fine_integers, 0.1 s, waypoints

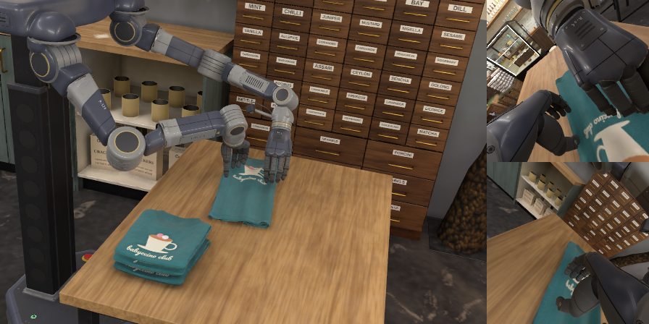R 503 29 856, -1 1 -100, -13 99 1, 46, tips 15 17 124, 21 77 125, 4 77 125, -13 78 122, -28 80 109. L 629 48 855, 0 -2 -100, -13 99 -2, 46, tips 15 -16 124, 21 -77 125, 4 -78 125, -12 -77 121, -28 -79 110. Base. Camera 897 -1461 1642, -20 87 -44, 96 27 9
50307,2861,85631,2080,-31287,-229,4555,1479,1657,12402,2092,7684,12545,388,7741,12533,-1275,7780,12161,-2800,7963,10922,62901,4840,85532,-2057,31333,-282,4603,1454,-1636,12407,2055,-7726,12541,398,-7751,12544,-1245,-7747,12142,-2771,-7921,10964,0,0,0

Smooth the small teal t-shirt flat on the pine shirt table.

50232,2903,84898,2084,-31282,-224,4560,1488,1633,12402,2089,7697,12545,391,7748,12529,-1273,7798,12164,-2793,7982,10920,62976,4883,84820,-2083,31306,-293,4611,1464,-1611,12407,2052,-7745,12543,401,-7757,12541,-1243,-7766,12145,-2765,-7940,10962,34,-10,-9
